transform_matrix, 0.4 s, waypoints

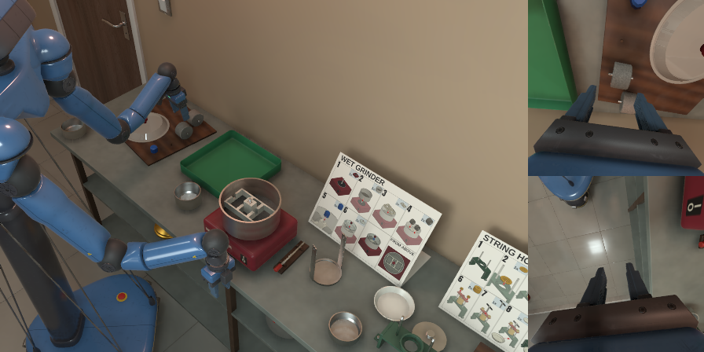R 568 -268 918, 0 0 -100, 73 68 0, 36. L 390 619 932, 13 9 -99, -61 80 -1, 68. Base. Camera 656 -1190 2278, 4 72 -69, 100 -5 0
right matrix: -0.679 0.734 0.003 0.568 0.734 0.679 -0.002 -0.268 -0.003 0.000 -1.000 0.918; gripper: 0.036
left matrix: -0.784 -0.606 0.131 0.390 -0.599 0.795 0.093 0.619 -0.160 -0.006 -0.987 0.932; gripper: 0.068
base: 0.000 0.000 0.000

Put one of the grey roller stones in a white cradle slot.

right matrix: -0.679 0.734 0.002 0.568 0.734 0.679 -0.002 -0.268 -0.003 0.000 -1.000 0.918
left matrix: -0.791 -0.599 0.123 0.385 -0.592 0.800 0.092 0.629 -0.153 0.000 -0.988 0.877
